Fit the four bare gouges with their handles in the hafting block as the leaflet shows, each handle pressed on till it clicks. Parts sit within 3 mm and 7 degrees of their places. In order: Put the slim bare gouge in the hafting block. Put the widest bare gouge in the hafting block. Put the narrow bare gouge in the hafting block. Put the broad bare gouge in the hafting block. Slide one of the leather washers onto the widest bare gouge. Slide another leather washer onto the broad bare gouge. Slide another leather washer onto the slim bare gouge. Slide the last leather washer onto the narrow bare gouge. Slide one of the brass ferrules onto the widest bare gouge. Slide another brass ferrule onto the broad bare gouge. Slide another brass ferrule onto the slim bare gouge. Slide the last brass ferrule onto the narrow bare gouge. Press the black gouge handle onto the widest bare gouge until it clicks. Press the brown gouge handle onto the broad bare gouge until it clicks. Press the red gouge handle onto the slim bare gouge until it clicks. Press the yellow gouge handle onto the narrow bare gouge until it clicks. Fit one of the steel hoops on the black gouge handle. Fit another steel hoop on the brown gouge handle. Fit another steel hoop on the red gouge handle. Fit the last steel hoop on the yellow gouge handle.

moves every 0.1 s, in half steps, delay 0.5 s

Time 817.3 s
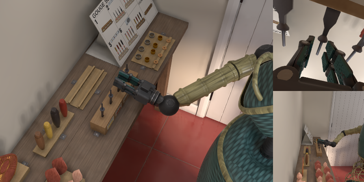C555 R495839508412480542457500410030e653832535

R523464529474516489500
R523478529472518488500
R523488529470518490500
R525496531470518490500
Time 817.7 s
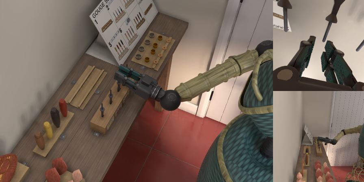C555 R496828509412482545455497411026e653827537

R525504531470520488500e499490504
R523510529470520488500
R521518528472518488500
R521520528472518488500
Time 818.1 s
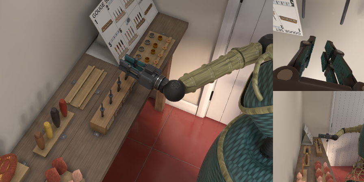C555 R501820515418499557444484419026e654820539

R523524529470520488500e498496501
R523524529470520488500e499496502
R521528528470518488500e499494502
R521528528470518490500e502496501
